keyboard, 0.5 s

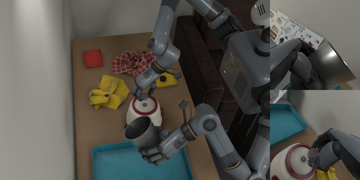R 51 1040 829, -5 100 -1, -89 -5 -45, 27, tips 17 25 123, 26 69 125, 6 67 124, -14 43 56. L 53 932 528, -71 62 33, 41 -1 91, 90, tips 16 24 117, 27 -83 125, 6 -82 126, -16 -83 122. Camera 1241, 1 77 64, 100 -1 0

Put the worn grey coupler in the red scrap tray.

R> a30 r39 w67 k6 e11 j14 x15 thumb 1 10 -5 index 0 -5 -2 middle 0 -5 -2 L> x14
